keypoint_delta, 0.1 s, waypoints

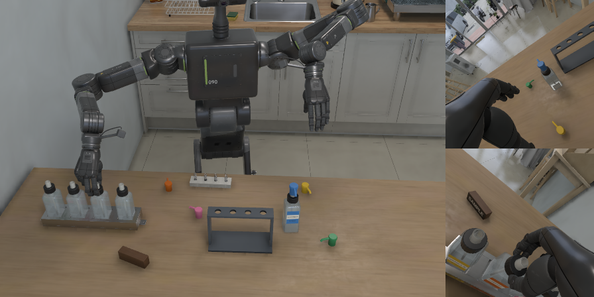R -447 992 1192, 0 100 1, -10 1 -99, 29, tips 14 25 124, 24 69 125, 6 69 125, -10 40 59, -21 40 54. L 280 827 1346, 0 100 0, -7 0 100, 96, tips 15 12 123, 21 -106 124, 4 -106 125, -13 -107 122, -28 -104 102. Base. Camera 2014, -1 57 82, 100 2 0

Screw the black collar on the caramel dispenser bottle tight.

R500499500520501476482500521t502517496i499492498m500493498r500501497l500501498 L500500500 B500500499
